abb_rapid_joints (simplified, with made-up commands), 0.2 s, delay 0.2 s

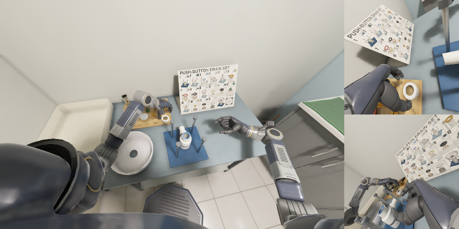R joints 57 38 -63 62 118 -82 -11, 477 -149 150, -42 90 -14, 90 43 0, 28, tips 15 17 124, 15 76 125, 7 44 74, -10 40 66, -22 39 59. L joints 41 35 -53 88 39 -72 -16, 549 169 79, 0 0 -100, -84 54 0, 66, tips 15 -6 125, 24 -87 126, 6 -87 125, -10 -41 66, -22 -39 60. Torso joints 629. Base. Head 13 52. Camera 108 17 664, 60 14 -79, 23 -97 0
T_ROB_R: MoveAbsJ [57.4,37.9,-62.8,61.9,117.9,-82.4,-11.4], v10, fine, tool0;
T_ROB_R: g_MoveTo 27.8;
T_ROB_R: Set_thumb [14.7,17.1,124.3];
T_ROB_R: Set_index [15.2,76.1,125.1];
T_ROB_R: Set_middle [6.6,43.5,74.0];
T_ROB_R: Set_ring [-9.9,39.9,65.8];
T_ROB_R: Set_little [-21.6,39.4,59.2];
T_ROB_L: MoveAbsJ [41.3,35.4,-53.4,87.6,39.4,-72.4,-16.0], v10, fine, tool0;
T_ROB_L: g_MoveTo 65.9;
T_ROB_L: Set_thumb [15.0,-6.4,124.8];
T_ROB_L: Set_index [23.9,-87.4,125.8];
T_ROB_L: Set_middle [5.9,-87.2,125.4];
T_ROB_L: Set_ring [-10.2,-40.6,65.8];
T_ROB_L: Set_little [-21.6,-38.9,59.5];
Set_torso [629.0];
Set_base [0.0,0.0,0.0];
Set_head [13.2,51.6];

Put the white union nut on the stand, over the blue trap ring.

T_ROB_R: MoveAbsJ [57.3,37.9,-62.8,61.8,117.9,-82.4,-11.4], v10, fine, tool0;
T_ROB_R: g_MoveTo 27.4;
T_ROB_R: Set_thumb [14.8,16.9,124.9];
T_ROB_R: Set_index [15.2,76.4,124.9];
T_ROB_R: Set_middle [6.6,43.5,74.1];
T_ROB_R: Set_ring [-9.9,39.8,65.8];
T_ROB_R: Set_little [-21.6,39.5,59.1];
T_ROB_L: MoveAbsJ [41.4,33.8,-53.8,85.1,38.7,-69.3,-18.2], v50, fine, tool0;
T_ROB_L: Set_thumb [15.1,-6.4,124.8];
T_ROB_L: Set_index [23.9,-87.6,125.8];
T_ROB_L: Set_middle [5.9,-87.3,125.5];
T_ROB_L: Set_ring [-10.2,-40.6,66.0];
T_ROB_L: Set_little [-21.0,-39.0,59.3];
Set_base [0.1,0.0,0.0];
